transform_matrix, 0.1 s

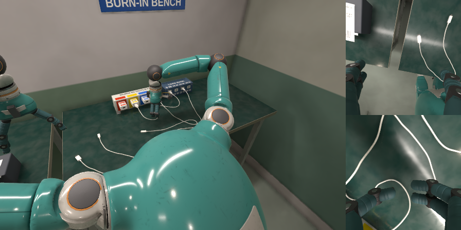R 442 -183 65, 2 -2 -100, -70 71 -3, 23, tips 0 -21 129, 12 19 130, -12 19 131. L 391 301 224, -1 0 -100, 0 -100 0, 126, tips 0 75 145, 12 -74 147, -12 -74 147. Base. Camera -158 182 600, 62 -49 -62, -61 -79 2
right matrix: -0.712 -0.702 0.022 0.442 -0.702 0.712 -0.017 -0.183 -0.004 -0.028 -1.000 0.065; gripper: 0.023; thumb: 0.000 -0.021 0.129; index: 0.012 0.019 0.130; middle: -0.012 0.019 0.131
left matrix: 1.000 0.002 -0.007 0.391 0.002 -1.000 0.000 0.301 -0.007 0.000 -1.000 0.224; gripper: 0.126; thumb: 0.000 0.075 0.145; index: 0.012 -0.074 0.147; middle: -0.012 -0.074 0.147
base: 0.000 0.000 0.000

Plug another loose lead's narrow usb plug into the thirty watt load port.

right matrix: -0.590 -0.807 0.030 0.423 -0.808 0.590 -0.011 -0.128 -0.009 -0.031 -0.999 0.059; thumb: 0.000 -0.020 0.129; middle: -0.012 0.020 0.130
left matrix: 1.000 0.003 -0.007 0.391 0.003 -1.000 -0.001 0.301 -0.007 0.001 -1.000 0.224
